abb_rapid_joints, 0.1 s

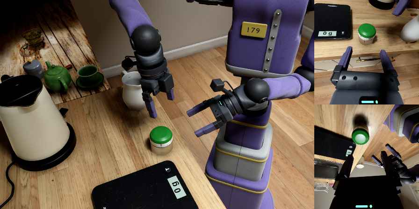R joints 115 60 -122 110 102 -67 -34, 341 -196 148, 3 17 -98, -98 21 0, 68. L joints -1 0 -37 113 22 -49 156, 306 -117 76, 51 -75 -41, -83 -56 0, 68. Torso joints 466. Camera 833 39 632, -67 -34 -66, -39 92 -7
T_ROB_R: MoveAbsJ [115.1,60.3,-122.0,109.9,102.4,-66.8,-34.1], vmax, fine, tool0;
T_ROB_R: g_MoveTo 68.0;
T_ROB_L: MoveAbsJ [-0.7,0.4,-37.1,113.1,21.9,-48.5,155.7], vmax, fine, tool0;
T_ROB_L: g_MoveTo 68.0;
Set_torso [466.3];

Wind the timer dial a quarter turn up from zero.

Stop;
